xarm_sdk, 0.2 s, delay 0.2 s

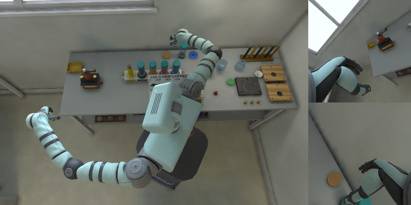R 307 -716 208, 0 1 -100, 72 -70 0, 75, tips 12 -5 104, 18 83 105, 4 83 105. L 651 193 359, 0 0 -100, -83 56 0, 40, tips 13 -13 105, 18 -66 105, 4 -65 105. Base. Camera -52 251 1419, 19 -35 -92, -88 -47 -1
right.set_servo_cartesian([306.6, -715.5, 207.7, -179.8, -0.3, 45.9])
right.set_gripper_position(795)
right.move_thumb(12.3, -4.6, 104.3)
right.move_index(18.0, 83.3, 105.4)
right.move_middle(3.5, 83.4, 105.5)
left.set_servo_cartesian([650.9, 193.3, 359.1, -180.0, 0.1, -123.9])
left.set_gripper_position(422)
left.move_thumb(12.7, -12.8, 104.5)
left.move_index(18.0, -65.7, 105.0)
left.move_middle(3.7, -65.2, 105.1)
base.move(0.0, 0.0, 0.0)

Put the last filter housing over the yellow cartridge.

right.set_servo_cartesian([246.6, -779.2, 186.7, -179.8, -0.3, 36.9])
right.set_gripper_position(794)
right.move_thumb(12.4, -4.6, 104.3)
right.move_index(18.0, 83.2, 105.5)
right.move_middle(3.6, 83.6, 105.5)
left.set_servo_cartesian([651.1, 193.3, 359.1, -179.9, 0.1, -123.9])
left.set_gripper_position(424)
left.move_thumb(12.8, -12.6, 104.6)
left.move_index(18.1, -65.6, 105.9)
left.move_middle(3.7, -65.3, 105.1)
base.move(-0.1, 0.0, 0.0)
